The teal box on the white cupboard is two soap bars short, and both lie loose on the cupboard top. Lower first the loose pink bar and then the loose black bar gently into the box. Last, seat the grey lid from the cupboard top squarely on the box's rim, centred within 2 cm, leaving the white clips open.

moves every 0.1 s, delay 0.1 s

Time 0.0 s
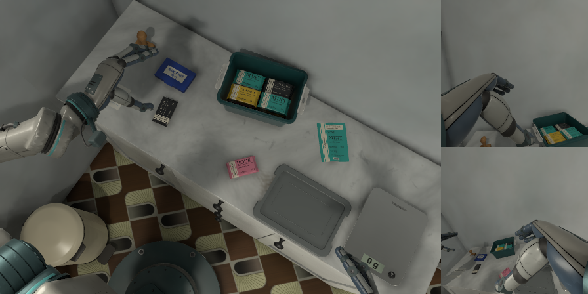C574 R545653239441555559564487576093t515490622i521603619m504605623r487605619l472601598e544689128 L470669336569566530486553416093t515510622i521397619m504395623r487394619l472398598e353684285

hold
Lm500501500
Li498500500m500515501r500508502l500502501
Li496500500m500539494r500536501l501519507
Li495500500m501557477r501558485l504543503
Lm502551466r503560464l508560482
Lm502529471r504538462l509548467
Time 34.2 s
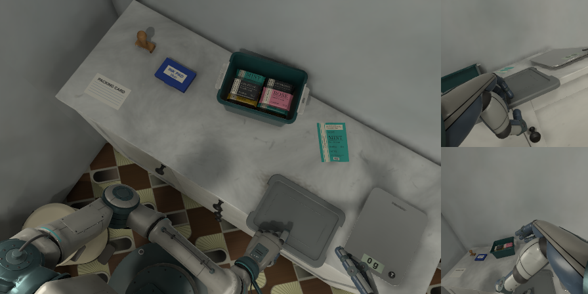C574 R545653239441555559564487576093t515490622i521603619m504605623r487605619l472601598e544689128 L548756253549586514455539420013t518475604i517430606m507464587r492469578l482468570e442729278

L502502502526496490500i500500499
L502503502525495491500
L502503503525495491500
L502503503524496491500m500499501e509503483
L502502504521497493500
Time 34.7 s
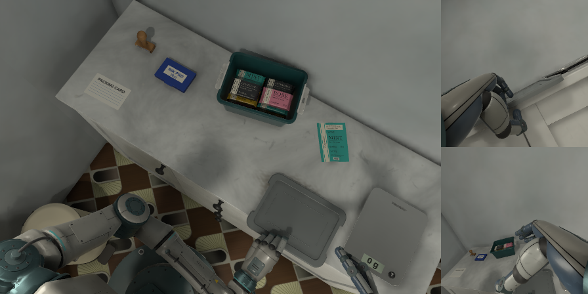C574 R545653239441555559564487576093t515490622i521603619m504605623r487605619l472601598e544689128 L549756256559559555471579446013t518475604i517430605m507464586r492469578l482468570e448729271

L502501503518497494500
L501499502513498495500
L501499501509498496500
L501499502506499498500t500495500i501505500
hold
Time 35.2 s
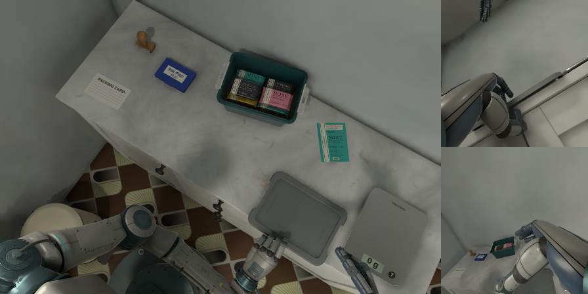C574 R545653239441555559564487576093t515490622i521603619m504605623r487605619l472601598e544689128 L550756258561533572483594471013t518475604i517429605m507463587r492469578l482468570e451730264

L500498501
L500497500i500505499
L500497500t500499500i500505499
L500497500t500498500
Lt500497500i501504499
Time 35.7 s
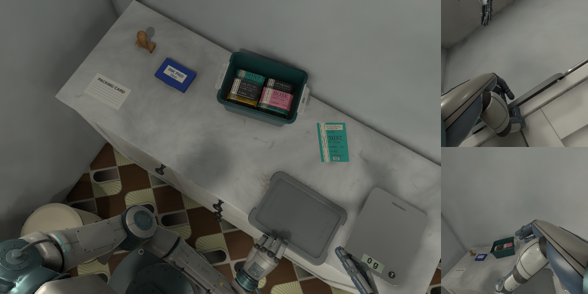C574 R545653239441555559564487576093t515490622i521603619m504605623r487605619l472601598e544689128 L550754258561531573484595474004t518469604i518437604m507463587r492469578l482468570e452730265

L500499500t500496500i501504499
Lt500496500i501504499
Lt500496500i500504500
Lt500501500i500504500
Lt501494496i501506496m500501498r500500498l501500499
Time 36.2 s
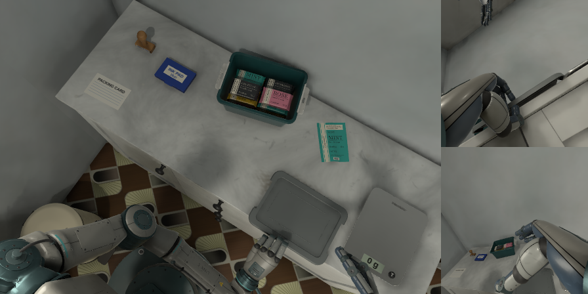C574 R545653239441555559564487576093t515490622i521603619m504605623r487605619l472601598e544689128 L550754258561531573484595473000t517465604i519442604m507463587r492469578l482468570e452730265

Lt502484490i503513490m500502496r500501496l501500497
Lt503477484i504518484m500502496l502501496
Lm500502496r500501496l502501496
Lt503477484i505519484m500502496r500501496l502500496
Lm500502496r500501496l501500496
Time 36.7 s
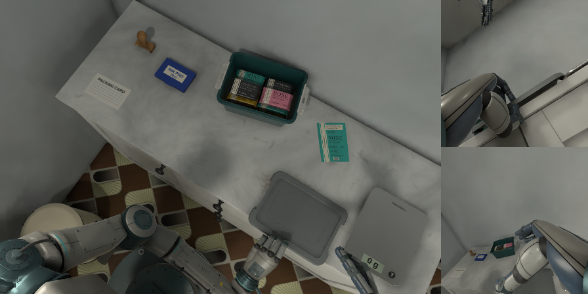C574 R545653239441555559564487576093t515490622i521603619m504605623r487605619l472601598e544689128 L550754258561531573484595474000t518464604i520444603m507465583r492470575l483469566e452730265

L500498500t503477483m500501496r500501496l501501496
L500493500t503478483i504516488m500501496r500501496l500501496
L500486501m500501496r500501496l500500496
L501479502i504516487m500501496r500501496
L502473504t503478481i504516486m500501496r500501496
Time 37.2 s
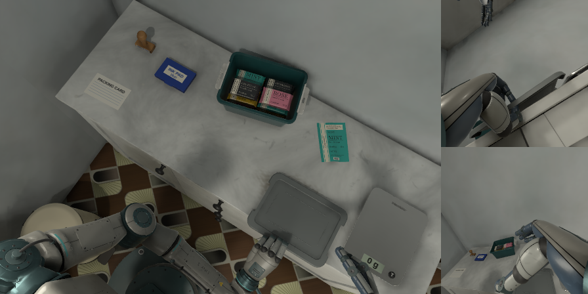C574 R545653239441554559564487576093t515490622i521603619m504605623r487605619l472601598e544689128 L550752258561531573483595473000t518461605i520448601m507467577r492471570l483470560e451729267

L503471505e499496510
L504473506i504517485m500500497r500500497l501500499
L504477506
L503482505
L503486505501499499500m500499498r500499498
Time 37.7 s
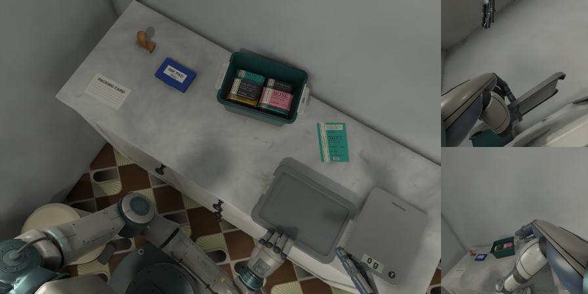C574 R545653239441554559564487576093t515490622i521603619m504605623r487605619l472601598e544689128 L552738261561531573483595473000t518461605i520448601m507468572r492472566l483469557e451726272

L502491504
hold
hold
hold
L500494500
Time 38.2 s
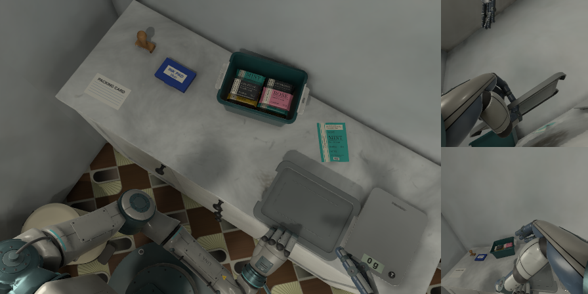C574 R545653239441555559564487576093t515490622i521603619m504605623r487605619l472601598e544689128 L553732262561530573484595474000t518461605i520448601m507467570r492471565l484469556e452725274

L500486501
L499477504500499500500
L497472510500497500500
L493475523500494500500
L490483537501492501500
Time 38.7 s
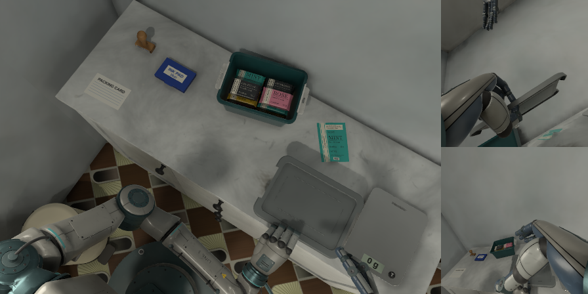C574 R545653239441554559564487576093t515490622i521603619m504605623r487605619l472601598e544689128 L552723265559531574485595473000t518461605i520448601m507467570r492471565l484469556e451723277

L487490544501493500500e484496520
L486495547500494500500e481496521
L485498547500495500500
L486498546501497500500
L486499547501497500500
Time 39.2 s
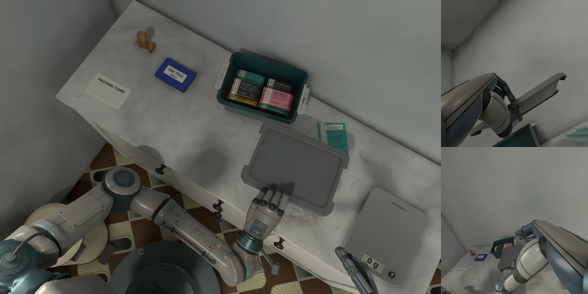C574 R545653239441554559564487576093t515490622i521603619m504605623r487605619l472601598e544689128 L545718288550531581487595472000t518461606i520448601m507467570r492471565l484469556e443719288

L485499548500497500500
L485500546500498500500
L486501546500498500500e479490515
L486502547500497500500e480491513
L486503545500497500500e482491511
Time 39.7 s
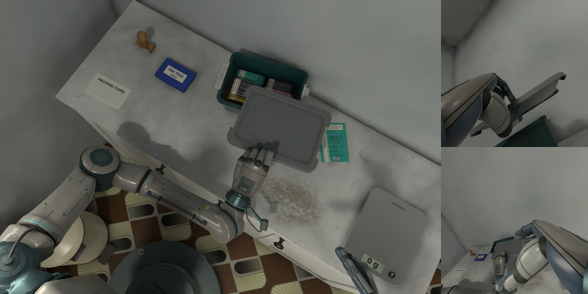C574 R545653239441554559564487576093t515490622i521603619m504605623r487605619l472601598e544689128 L538718312546531583488595472000t518461606i520448601m507467570r492471565l484469556e431713299

L487504541501498500500e484492509
L489505535501498500500
L490506529
L492506524500499500500
L494506518
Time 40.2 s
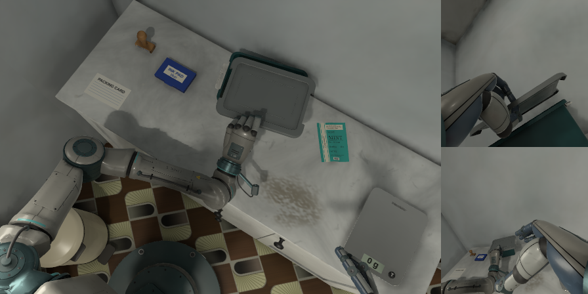C574 R545653239441555559564487576093t515490622i521603619m504605623r487605619l472601598e544689128 L531721335543530585489595472000t518461606i520448601m507467570r492471565l484469556e424708304

L496505512
L498503506
hold
L500500500
hold
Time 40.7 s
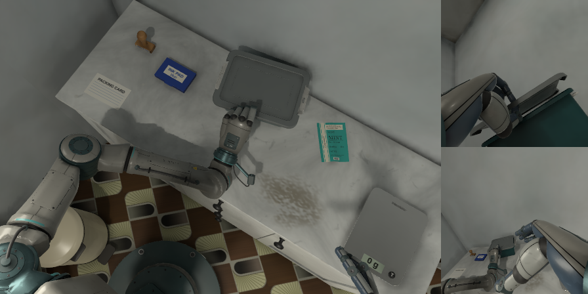C574 R545653239441555559564487576093t515490622i521603619m504605623r487605619l472601598e544689128 L529723341542530585489595471000t518462606i520448601m507467570r492471565l484469556e422708305

hold
L500502500
L500504499499500499500
L500506499
L501506499500499499500
L501506499
L500505499
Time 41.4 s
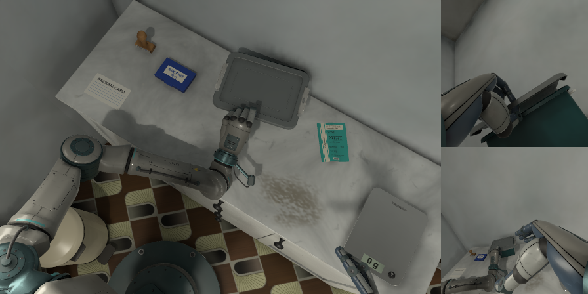C574 R545653239441555559564487576093t515490622i521603619m504605623r487605619l472601598e544689128 L529725341542531585490595471000t518462606i520448601m507467570r492471565l484469556e423709304

L500505500
L500505500
L500505500
L500504500
L500503500
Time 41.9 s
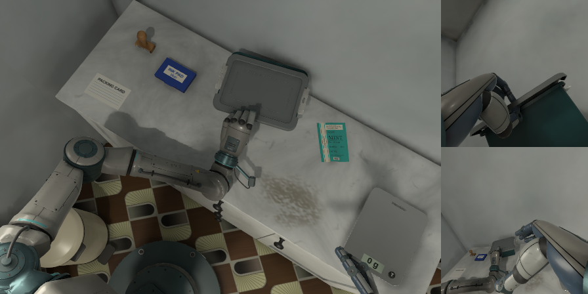C574 R545653239441555559564487576093t515490622i521603619m504605623r487605619l472601598e544689128 L529728341542530586490595471000t518462606i520448601m507467570r492471565l484469556e424709303

L500503500
L500504500
L500500500
hold
hold
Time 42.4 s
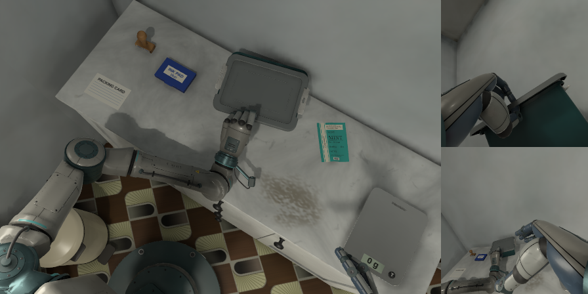C574 R545653239441555559564487576093t515490622i521603619m504605623r487605619l472601598e544689128 L529729341542530586491595471000t518462606i520448601m507467570r492471565l484469556e424710303

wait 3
Lt502482487i503512491
Lt501494497i501504498r500500499
Lt500501500i500499500r500500501
Lt500504500i499497501r499500500
Lt500506501i499494502m500500501r500500501l500500501
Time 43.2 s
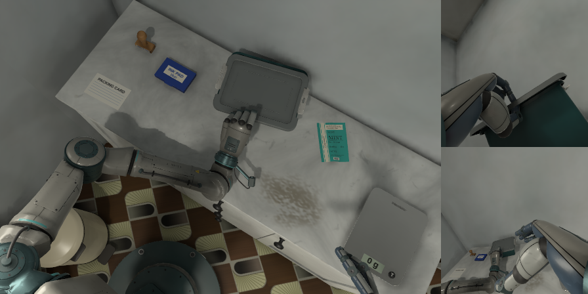C574 R545653239441555559564487576093t515490622i521603619m504605623r487605619l472601598e544689128 L529729341542530586491595471000t518462606i521448601m507467570r493471565l484469556e424710303

Lt499517498i497481503m500499508r500500504l499500506
Lt498512498i497483503m500498511r500501506l500501507
Lt499507498i498490502r499498508l499499509
Lt500500499m499498508r499498506l500499504
Lr499498505l500499503
